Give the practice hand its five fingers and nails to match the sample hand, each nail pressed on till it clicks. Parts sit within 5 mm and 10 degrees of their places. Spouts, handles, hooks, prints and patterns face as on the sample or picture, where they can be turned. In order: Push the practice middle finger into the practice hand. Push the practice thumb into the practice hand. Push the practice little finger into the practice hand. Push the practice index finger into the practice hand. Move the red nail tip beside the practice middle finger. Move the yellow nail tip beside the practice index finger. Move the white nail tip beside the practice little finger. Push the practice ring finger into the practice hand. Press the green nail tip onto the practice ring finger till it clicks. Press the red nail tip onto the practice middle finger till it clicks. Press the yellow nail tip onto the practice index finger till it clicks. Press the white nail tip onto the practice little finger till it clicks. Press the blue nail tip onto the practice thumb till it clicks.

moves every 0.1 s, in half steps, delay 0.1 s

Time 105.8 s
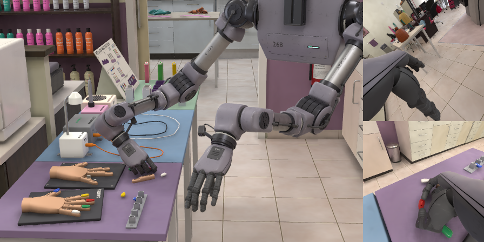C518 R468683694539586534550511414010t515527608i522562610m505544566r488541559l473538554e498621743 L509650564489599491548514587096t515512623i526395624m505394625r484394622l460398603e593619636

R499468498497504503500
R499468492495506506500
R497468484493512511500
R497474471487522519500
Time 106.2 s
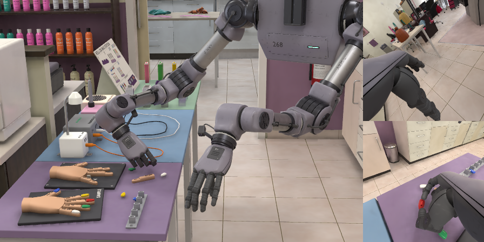C518 R468676693536588531546511412011t515527608i522562610m505545565r488541558l473539552e497618750 L509650564489599491548514587096t515512623i526395624m505394625r484394622l460398603e593619636

R495480459484530528500
R496488447481540538500
R495496439479546547500
R498500434483548552500
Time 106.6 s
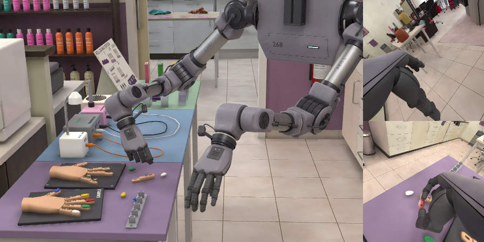C518 R466673683519597513521509403011t515527608i522562610m505545565r488541558l473539552e501616763 L509650564489599491548513587096t515512623i526395624m505394625r484394622l460398603e593619636

R498500429486550555500
R497498432492548553500
R495496437497546549500
R496496449501538542500
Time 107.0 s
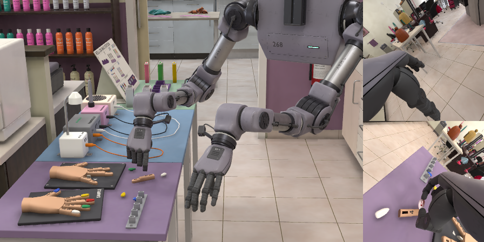C518 R464673668484599504483501401011t515527608i522562610m505545565r488541558l473539552e526634751 L509650564489599491548513587096t515512623i526395624m505394625r484394622l460398603e593619636

R499500465503528530500
R498500482504516518500
hold
R499500498
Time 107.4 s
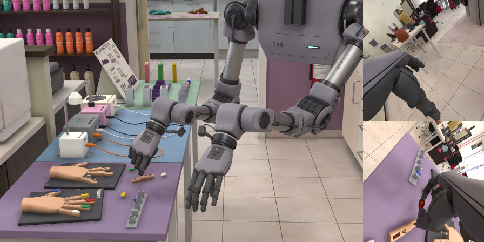C518 R463672662467594510466498406011t515527608i522562610m505545565r488541558l473539552e538639739 L509650564489599491548514587096t515512623i526395624m505394625r484394622l460398603e593619636

hold
hold
hold
R500504500504502513500
